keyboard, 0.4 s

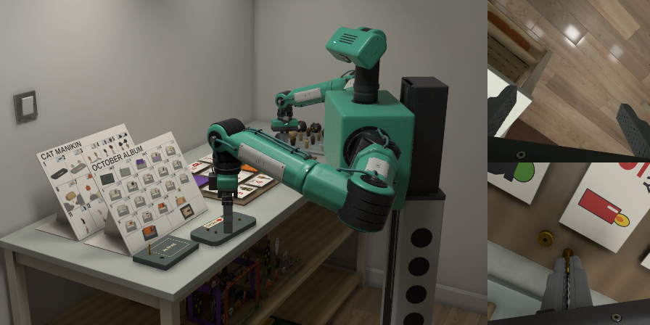R 175 832 2698, -2 100 0, -99 -2 -17, 4. L -39 623 1433, 0 100 0, 2 0 -100, 110. Base. Camera 876, 0 32 95, 100 0 0

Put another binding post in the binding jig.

R> a1 r30 s2 x4
